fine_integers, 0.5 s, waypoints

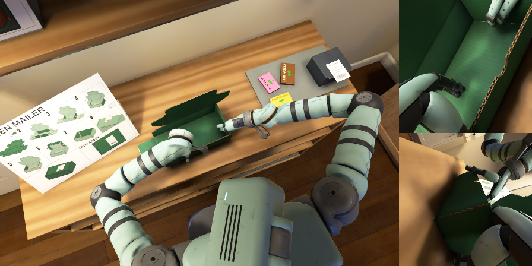R 459 -106 833, 43 30 -85, -3 95 32, 11, tips 7 24 102, 14 46 102, 4 50 104. L 414 60 851, -32 9 -94, -92 22 33, 81, tips 12 11 103, 18 -89 104, 3 -90 105. Base. Camera 132 82 1826, 32 -9 -94, -34 -94 -3
45857,-10597,83340,585,26651,4419,1141,742,2410,10234,1409,4580,10233,396,5041,10381,41446,5959,85080,18052,-22910,-4045,8060,1234,1097,10281,1801,-8931,10405,348,-8979,10487,0,0,0

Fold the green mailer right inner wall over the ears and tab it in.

46090,-10886,82200,576,26565,4337,0,1229,3319,9965,1408,4680,10233,396,5141,10381,41194,5895,83835,17579,-22650,-4519,8060,1232,1085,10285,1804,-8933,10474,1026,-10453,10199,-6,1,1
